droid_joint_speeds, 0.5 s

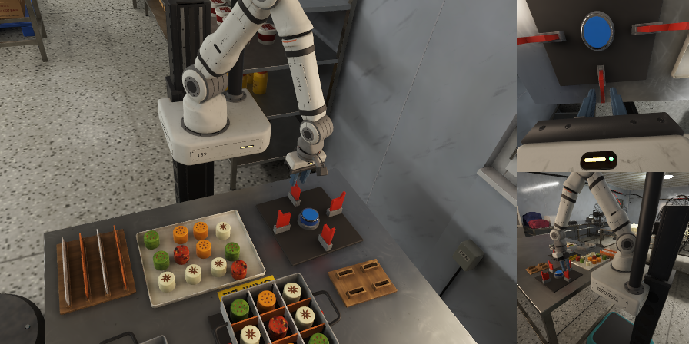R joints -32 27 128 7 33 21, 372 210 105, -15 -1 -99, 8 -100 0, 26. Torso joints 539. Base. Camera 1141 -291 933, -67 32 -67, 36 93 8

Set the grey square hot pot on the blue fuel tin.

[0.57, -0.16, -0.06, -0.05, 0.17, 0.06, 0.85, 0.000, 0.000, 0.000, 0.000]
